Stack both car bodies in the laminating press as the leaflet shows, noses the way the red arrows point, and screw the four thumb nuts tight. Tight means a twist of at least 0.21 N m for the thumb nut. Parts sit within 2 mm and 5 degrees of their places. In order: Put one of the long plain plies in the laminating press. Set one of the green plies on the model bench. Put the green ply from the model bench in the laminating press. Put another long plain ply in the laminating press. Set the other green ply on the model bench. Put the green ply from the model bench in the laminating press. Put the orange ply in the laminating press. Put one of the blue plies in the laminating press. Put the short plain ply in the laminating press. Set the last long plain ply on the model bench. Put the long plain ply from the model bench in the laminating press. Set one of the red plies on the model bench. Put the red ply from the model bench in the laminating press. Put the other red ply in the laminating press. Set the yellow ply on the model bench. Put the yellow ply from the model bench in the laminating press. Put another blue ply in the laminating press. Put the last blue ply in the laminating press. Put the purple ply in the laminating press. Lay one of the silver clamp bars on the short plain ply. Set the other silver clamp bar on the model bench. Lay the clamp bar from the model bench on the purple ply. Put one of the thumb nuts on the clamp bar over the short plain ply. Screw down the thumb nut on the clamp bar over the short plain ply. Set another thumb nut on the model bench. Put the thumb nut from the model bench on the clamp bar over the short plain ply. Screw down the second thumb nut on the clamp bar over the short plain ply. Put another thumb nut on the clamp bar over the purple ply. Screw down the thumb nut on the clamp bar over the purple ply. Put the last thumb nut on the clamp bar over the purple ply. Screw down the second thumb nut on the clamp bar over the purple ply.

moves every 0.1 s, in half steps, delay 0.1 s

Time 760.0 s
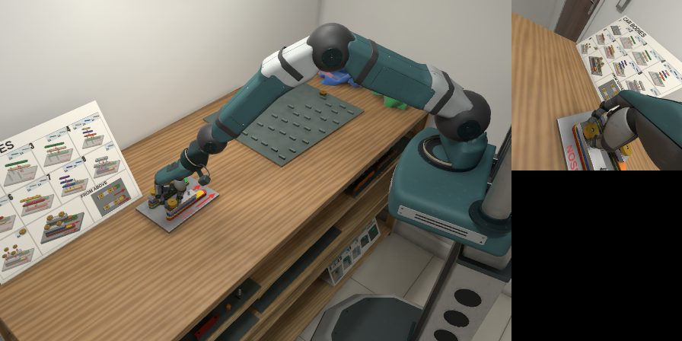C540 R450716472500600500400500507005t503533624i524561625m507544570e542601469

Ri495488495
Rt513514496
Ri498487496
Rt510497500i497503500
Rt510495500i497506500
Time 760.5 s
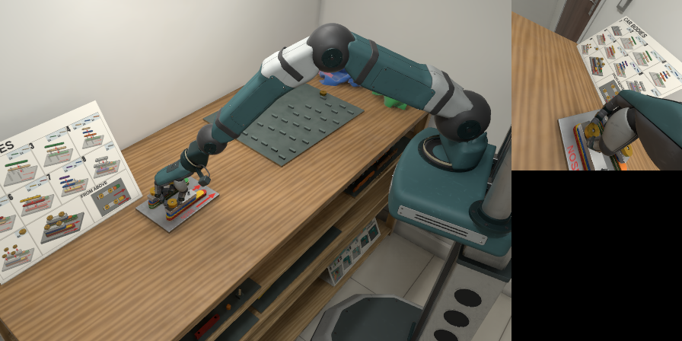C540 R450716471500600500400500507011t510528624i517564625m507544570e542601468

Rt506496500i499505499
Rt495499500i506501500
Rt486503500i512497500
Rt484507500i514493500
Rt489508500i510492500
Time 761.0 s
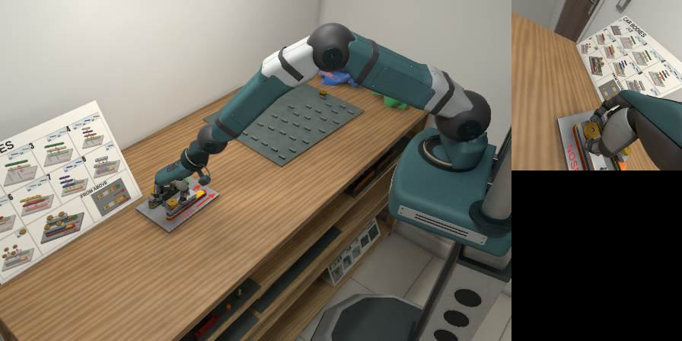C540 R451716472500600500400500507014t506526624i525567625m507544570e542601469

Rt499510500i502491499
Rt507512499i495488497
Rt511514499i492486496
Rt512509499i493489496
Rt513508499
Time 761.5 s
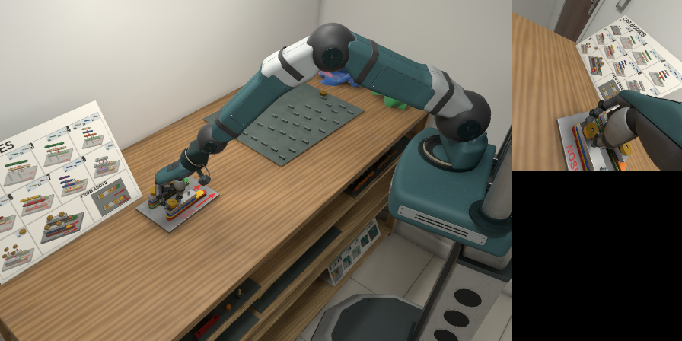C540 R450716472500600500400500507002t502534625i529559625m507544570e542601469

Rt513509498i494489496
Rt513510497i493489495
Rt514510497i493489495
Rt515511497i494489495
Rt515512496i495488495
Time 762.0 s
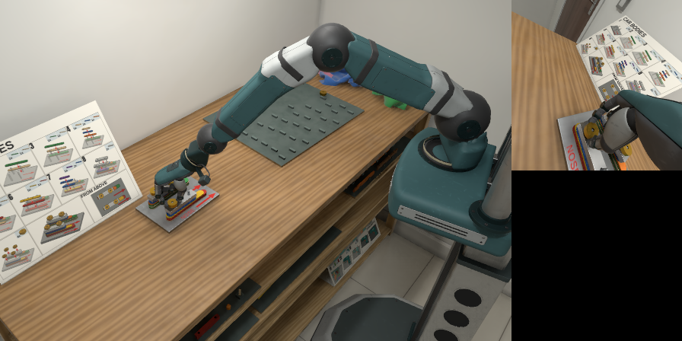C540 R450716472500600500400500507007t505531624i522562625m507544570e542601469

Rt514514496i496487496
hold
Rt509498500i497502500
Rt509495500i497504499
Rt507496500i498505499
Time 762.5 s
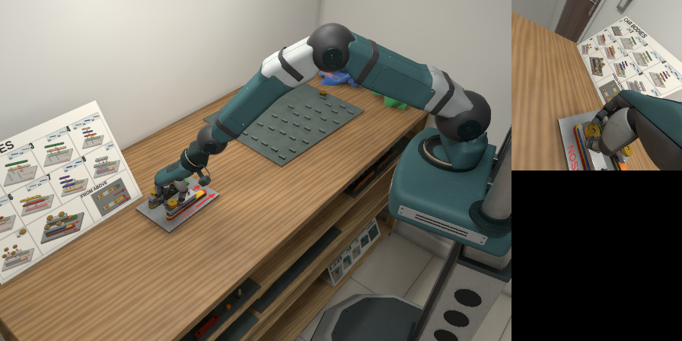C540 R451716471500600500400500507013t512527624i516565626m507544570e542601468

Rt498498500i503502500
Rt489501500i510499500
Rt484505500i514495500
Rt486508500i513493500
Rt495509500i506492500
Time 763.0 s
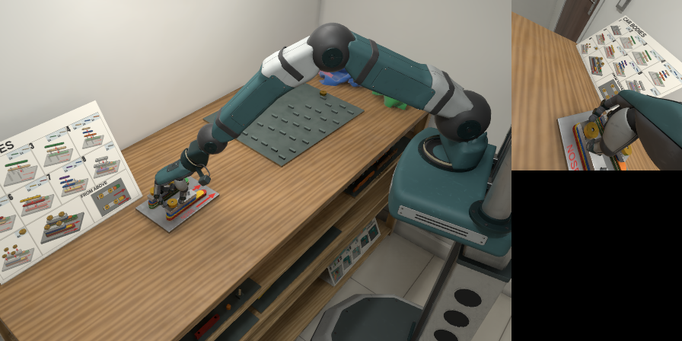C540 R451716472500600500400500507013t503527625i527565625m507544570e542601469

Rt505512499i498489498
Rt511514498i493486496
Rt513509499i493488496
Ri493489496
Ri493489496
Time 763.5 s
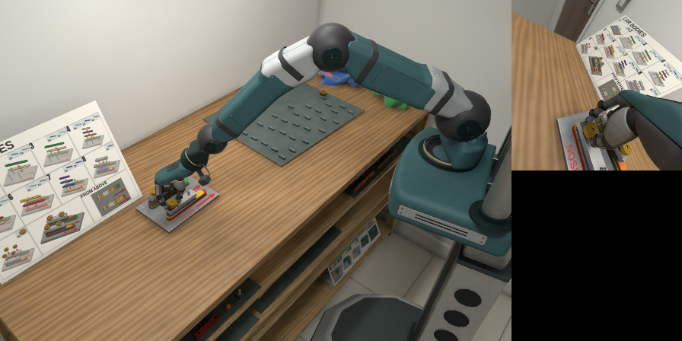C540 R450716472500600500400500507002t502534624i529559625m507544570e542601469

Rt513509498i493489495
Rt514510497i493489495
Rt515511496i493489495
Rt515512496i493488495
Rt515513496
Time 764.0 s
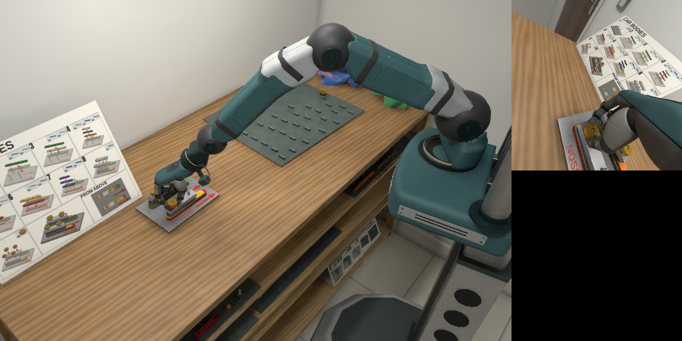C540 R450716472500600500400500507007t506531624i522562625m507544570e542601469

Ri497487496
Rt510499500i497501500
Rt509497500i497504500
Rt508496500i498505500
Rt501498500i501503500
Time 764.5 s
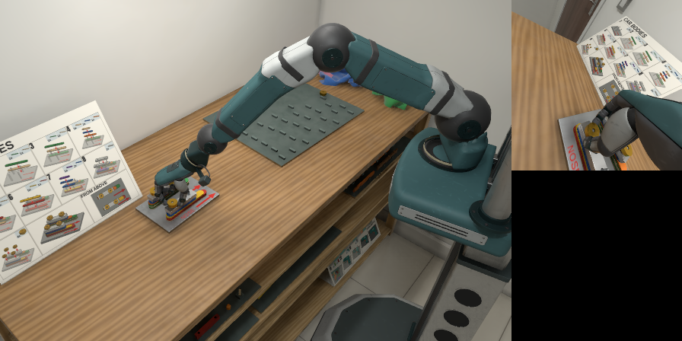C540 R451716471500600500400500507015t515526624i515567625m507544570e542601469

Rt492500500i508500500
Rt485504500i513496500
Rt484507500i514493500
Rt491508500i509492499
Rt501510499i501490498
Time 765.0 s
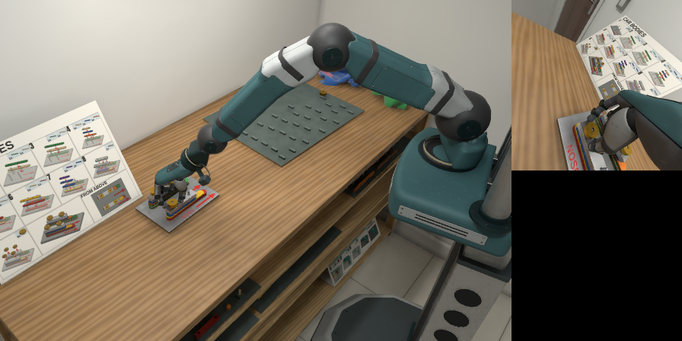C540 R451716472500600500400500507008t499530625i531562625m507544570e542601469

Rt509513499i494487497
Rt511514498i492486496
Rt512509499i493489496
Rt512508499
Rt513508498i494489495
Rt514509497i493489495
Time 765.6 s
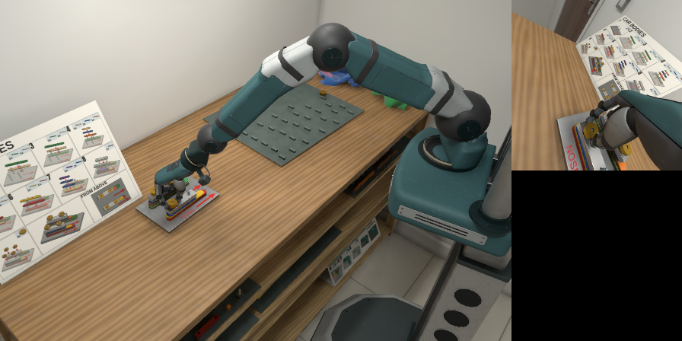C540 R450716472500600500400500507003t502534624i528560625m507544570e542601469

Rt515510497i492489495
Rt516510497i493489495
Rt516511497i494488495
Rt517512497
Ri499487496
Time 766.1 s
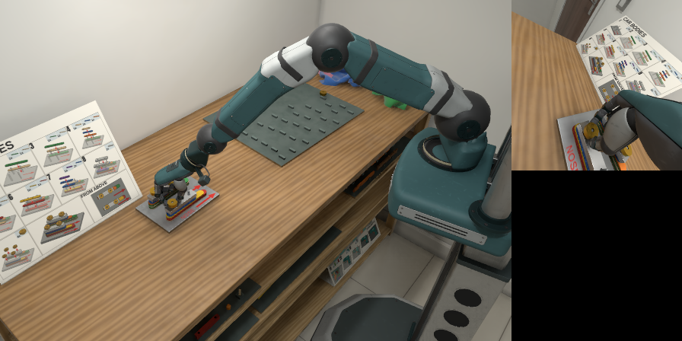C540 R450716471500600500400500507009t507530624i517563625m507544570e542601469

Rt510498500i498502500
Rt509495500i498505500
hold
Rt497498500i504502500
Rt488502500i511498500
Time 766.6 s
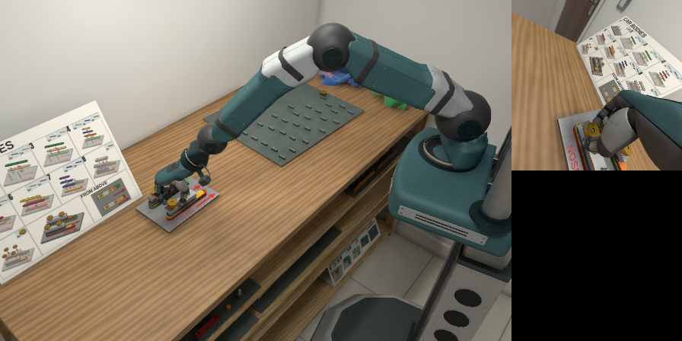C540 R451716472500600500400500507017t515525624i516568625m507544570e542601469

Rt484506500i515494500
Rt488508500i512492500
Rt497509500i504491499
Rt506512499i496489497
Rt510514499i492486496
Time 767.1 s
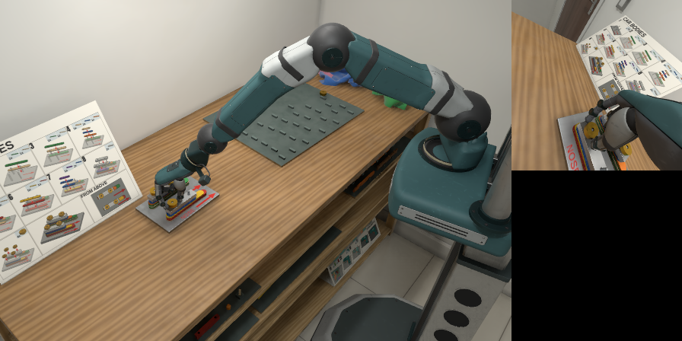C540 R451716472500600500400500507004t500533624i531560625m507544570e542601469

Rt512509499i493489496
hold
Rt512509499i494489496
Rt512510498
Rt513510498i494489496
Rt513511497i494489495
Rt513511497i494489495
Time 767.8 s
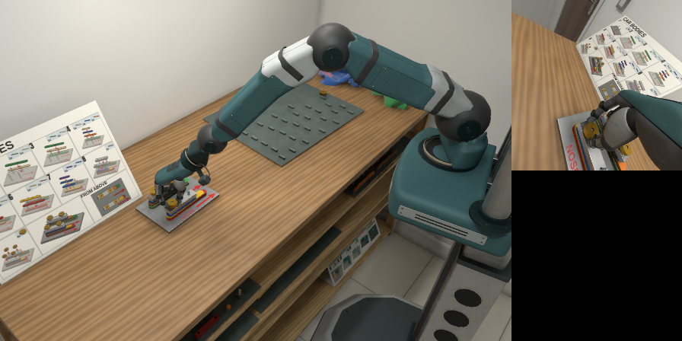C540 R450716472500600500400500507005t504532625i525561626m507544570e542601469

Rt512512496
Ri496488496
Rt504498500i498502500
Rt503496501i500504500
Rt502495501i501505500
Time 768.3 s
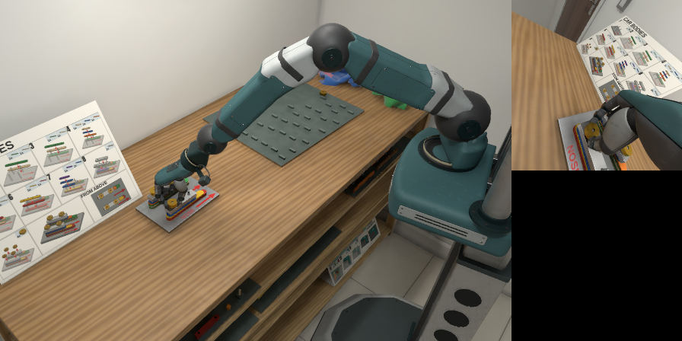C540 R450716471500600500400500507010t508529624i520564625m507544570e542601469

Rt499498500i503503500
Rt494501500i506499500
Rt491504500i509496500
Rt491506500i508494500
Rt497507499i504493499
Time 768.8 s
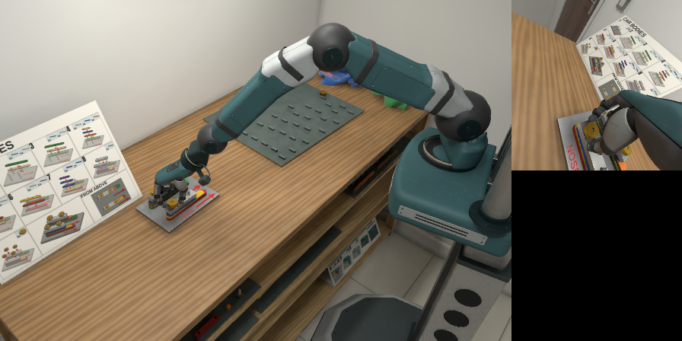C540 R451716472500600500400500507011t502528625i529565625m507544570e542601469

Rt504510499i497490498
Rt510513498i493487496
Rt511513499i493486496
Rt512508500i494489497
hold
